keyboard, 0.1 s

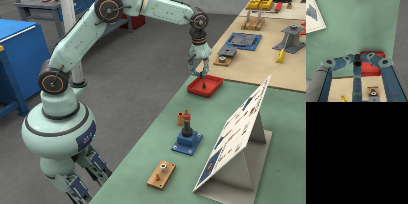R 167 616 1131, 9 100 3, -37 0 93, 14, tips 0 -14 146, 14 8 146, -13 9 146. Base. Camera 803, -5 55 83, 100 9 0

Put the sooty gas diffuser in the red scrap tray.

> d8 f9 w22 i1 e3 l1 x14 thumb 0 1 0
